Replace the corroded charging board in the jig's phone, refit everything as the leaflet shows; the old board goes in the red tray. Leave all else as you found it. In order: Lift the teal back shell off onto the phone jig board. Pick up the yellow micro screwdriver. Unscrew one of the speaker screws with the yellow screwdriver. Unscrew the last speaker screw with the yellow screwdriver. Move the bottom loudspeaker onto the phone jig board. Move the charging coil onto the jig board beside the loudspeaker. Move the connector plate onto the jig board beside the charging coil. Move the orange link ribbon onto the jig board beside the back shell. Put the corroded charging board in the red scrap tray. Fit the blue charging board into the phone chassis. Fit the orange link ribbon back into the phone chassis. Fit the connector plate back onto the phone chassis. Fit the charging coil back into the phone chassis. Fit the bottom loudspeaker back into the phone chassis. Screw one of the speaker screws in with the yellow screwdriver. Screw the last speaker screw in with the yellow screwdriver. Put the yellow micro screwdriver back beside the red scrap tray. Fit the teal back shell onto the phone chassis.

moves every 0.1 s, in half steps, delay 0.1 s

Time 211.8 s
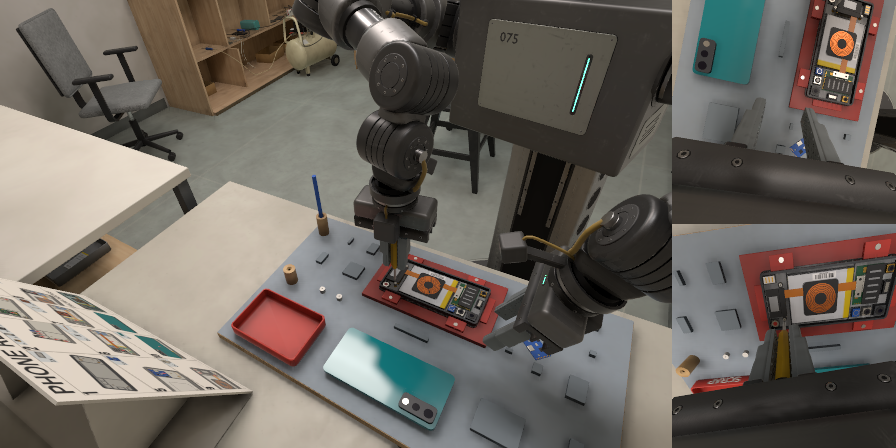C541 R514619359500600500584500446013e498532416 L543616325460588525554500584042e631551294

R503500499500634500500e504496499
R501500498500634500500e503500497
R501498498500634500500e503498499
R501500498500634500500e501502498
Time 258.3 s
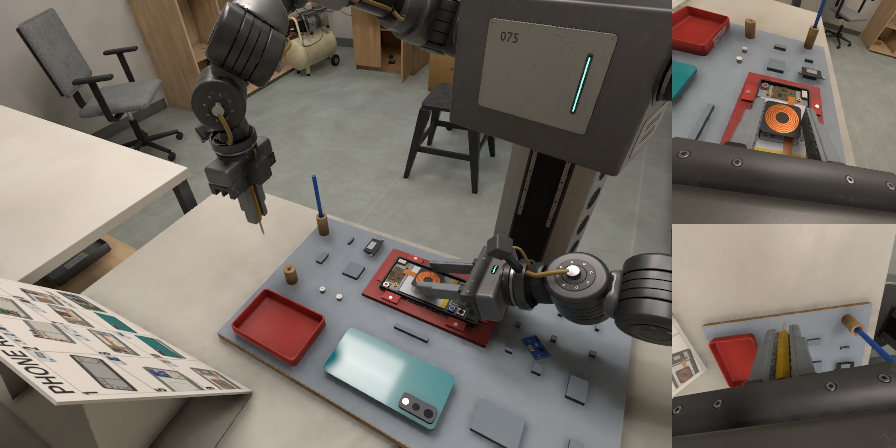C541 R457607381500600500547500588013e483523438 L526625358422538550554500584043e637590296

L428492530495500490500
L415500536491500489500
L414502536491500489500
L421502532493500489500
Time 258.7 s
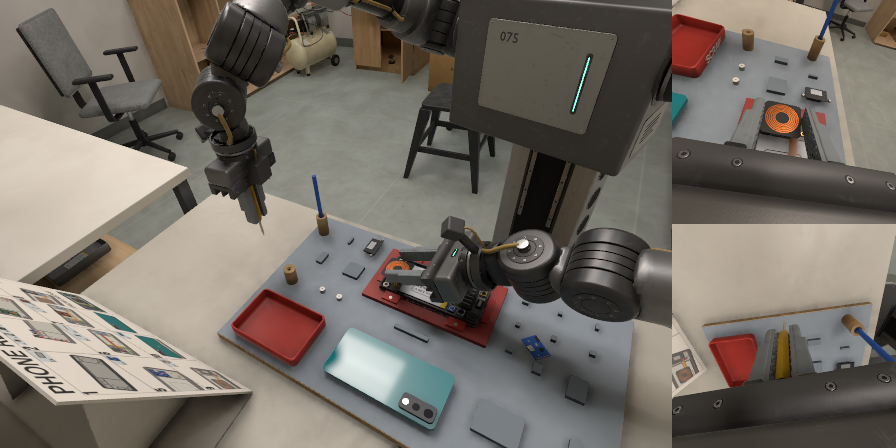C541 R456607381500600500547500588013e483523438 L512624363425545549555500584043e621588297

L431504529494500492500e411478524
L444512527496498494500e430492524
L455518525e448504522
L466520520
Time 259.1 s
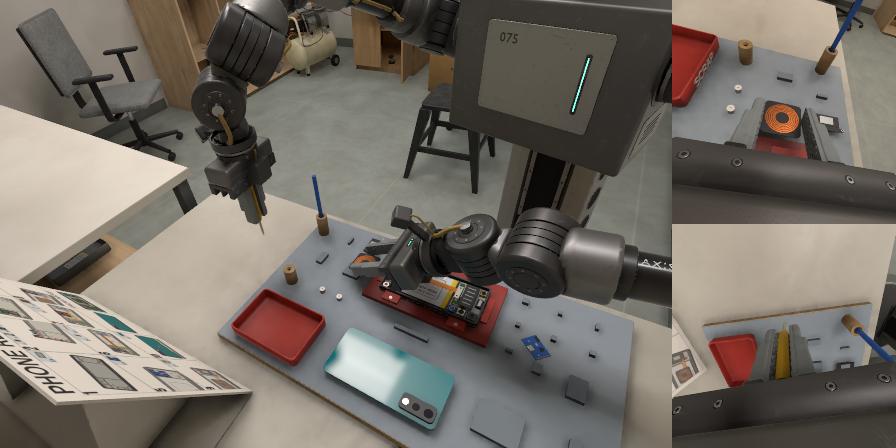C541 R456607381500600500547500588013e483523438 L499625369427550547554500584043e604584302

L476516515
L487510508
hold
hold
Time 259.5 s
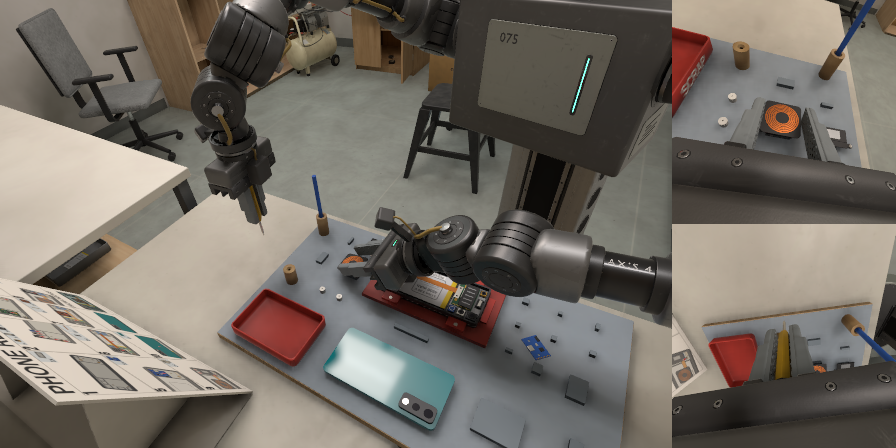C541 R456607381500600500547500588013e483523438 L495628372427550547554500584043e598587305

hold
hold
L500506500
L500514500
L500520500
